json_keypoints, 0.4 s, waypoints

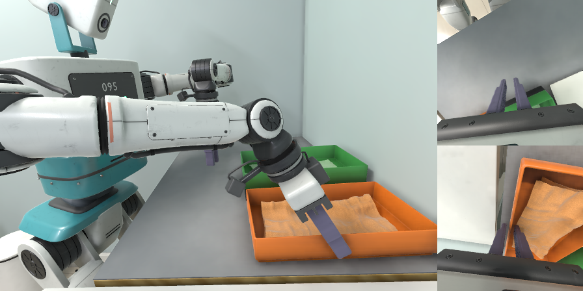R 681 -88 39, 48 17 -86, -33 94 0, 21. L 359 129 92, 0 0 -100, 0 100 0, 20. Base. Camera 633 -457 330, -37 88 -29, 93 37 -9
{"right": {"points": [624.0, -107.6, 142.1, 688.0, -106.8, 38.6, 674.6, -68.5, 38.5]}, "left": {"points": [359.5, 129.7, 211.9, 359.5, 149.3, 91.8, 359.5, 109.4, 92.0]}, "base": [0.0, 0.0, 0.000]}

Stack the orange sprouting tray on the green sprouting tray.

{"right": {"points": [623.5, -107.4, 141.4, 684.1, -96.8, 37.9, 677.5, -78.0, 37.8]}, "left": {"points": [359.2, 129.6, 211.5, 359.2, 149.2, 91.5, 359.2, 109.4, 91.6]}, "base": [-0.3, 0.1, 0.000]}
